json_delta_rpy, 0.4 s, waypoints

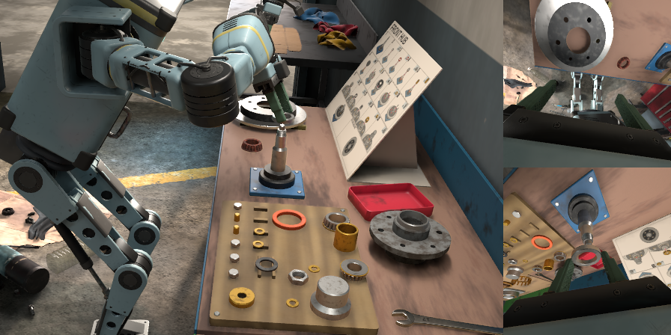R 467 -221 175, 44 -15 -88, 31 95 -1, 51. L 420 228 209, -23 -27 -94, 5 -96 27, 110. Base. Camera 346 -1474 654, 4 89 -45, 100 -1 7

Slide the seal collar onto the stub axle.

{"right": {"position": {"x": -1.9, "y": 8.0, "z": -8.0}, "rotation": {"roll": 0.3, "pitch": 0.0, "yaw": 0.1}, "grip": 0.38}, "left": {"position": {"x": 0.2, "y": -0.4, "z": -0.8}}, "base": {"forward": 0.0, "left": -0.1, "turn_left": 0.0}}
